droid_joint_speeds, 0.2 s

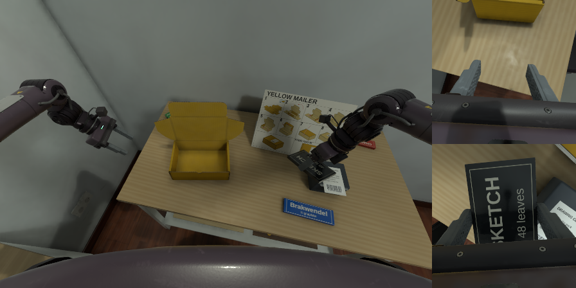R joints 79 73 -93 100 -71 5 90, 444 -344 156, 2 21 -98, 44 -88 -18, 89. L joints 73 57 -85 60 -76 31 2, 527 346 156, 0 -57 -82, -100 1 0, 64. Torso joints 798. Base. Head 0 54. Camera 129 0 719, 58 0 -82, 0 -100 0

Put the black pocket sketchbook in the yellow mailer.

[0.21, -0.24, -0.23, 0.39, 0.11, -0.08, -0.07, 0.29, 0.02, 0.01, 0.01, 0.02, -0.02, 0.00, 0.01, 0.42, -0.012, 0.000, 0.000, 0.00, 0.00, 0.00]
